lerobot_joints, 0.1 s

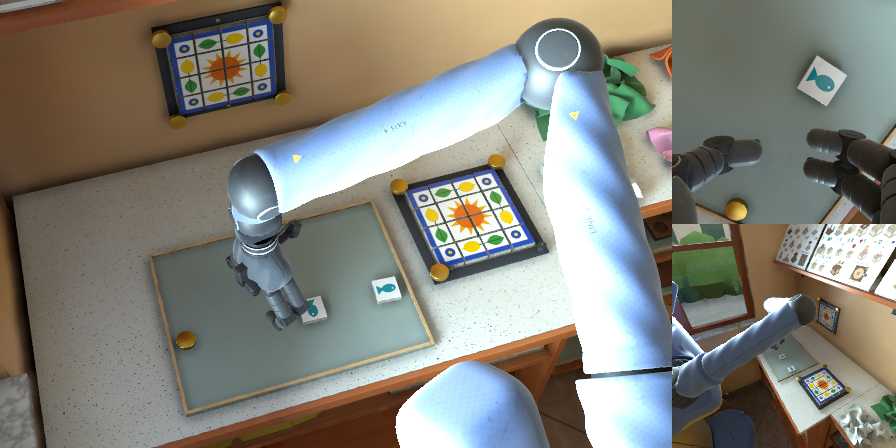R joints 115 11 -110 110 -68 18 -18, 646 92 66, 0 -1 -100, -90 -44 0, 39, tips 0 -31 159, 15 30 160, -15 30 160. Torso joints 552. Base. Camera -117 233 1358, 55 -19 -81, -31 -95 1
{"j1.pos": 115.2, "j2.pos": 11.2, "j3.pos": -109.9, "j4.pos": 109.9, "j5.pos": -68.4, "j6.pos": 18.2, "j7.pos": -18.1, "grip.pos": 25, "thumb_x.pos": 0.0, "thumb_y.pos": -31.3, "thumb_z.pos": 158.9, "index_x.pos": 15.2, "index_y.pos": 29.7, "index_z.pos": 160.4, "middle_x.pos": -15.2, "middle_y.pos": 29.6, "middle_z.pos": 160.1, "t1.pos": 551.8, "forward.pos": 0.0, "left.pos": 0.0, "turn_left.pos": 0.0}

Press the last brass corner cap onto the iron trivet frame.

{"j1.pos": 114.2, "j2.pos": 6.1, "j3.pos": -108.9, "j4.pos": 105.7, "j5.pos": -68.2, "j6.pos": 18.6, "j7.pos": -16.8, "grip.pos": 26, "thumb_x.pos": 0.0, "thumb_y.pos": -31.4, "thumb_z.pos": 158.9, "index_x.pos": 15.2, "index_y.pos": 29.9, "index_z.pos": 160.3, "middle_x.pos": -15.2, "middle_y.pos": 29.7, "middle_z.pos": 160.0, "t1.pos": 551.8, "forward.pos": 0.0, "left.pos": 0.0, "turn_left.pos": 0.0}
